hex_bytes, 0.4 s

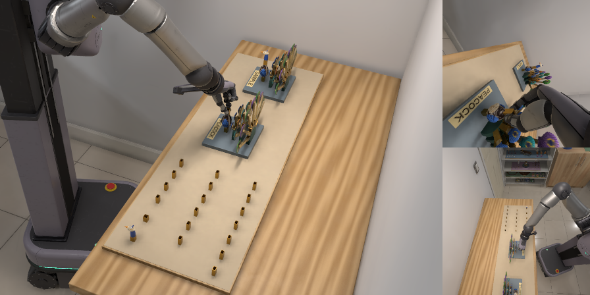R 70 912 1176, 32 94 -13, 40 -1 92, 0, tips 13 30 104, 14 48 106, 6 38 53, -9 34 49. Base. Camera 1015, 4 67 74, 100 -6 0

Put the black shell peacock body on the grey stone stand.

802802809800800800F5D7EC75482B7E88AC83280080080080080A802800800800
